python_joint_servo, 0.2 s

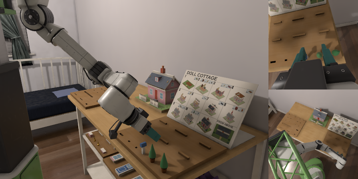R joints 88 44 71 84 1 -105 -94, 65 -490 928, 38 -56 -74, -84 -55 -1, 52. Torso joints 573. Base. Camera -625 -454 1314, 96 3 -29, 2 -100 -3
arm.servo_j([1.534, 0.771, 1.240, 1.462, 0.023, -1.838, -1.633])
arm.gripper.move(0.052)
torso.move(0.573)
base.move(0.000, 0.000, 0.000)

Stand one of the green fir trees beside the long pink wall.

arm.servo_j([1.609, 0.761, 1.214, 1.347, 0.037, -1.763, -1.669])
